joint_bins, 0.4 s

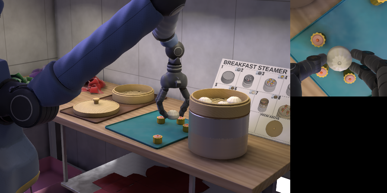R joints -8 131 2 118 -62 31 12, 568 -566 900, 0 0 -100, -47 88 0, 45, tips 0 -35 176, 15 33 178, -15 33 178. Torso joints 435. Base. Camera -1017 -1061 1455, 89 35 -28, 37 -93 0

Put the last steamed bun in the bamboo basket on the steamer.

157 136 115 114 114 149 99 52 128 128 128 128 128 128 128 128 128 128 128 128 128
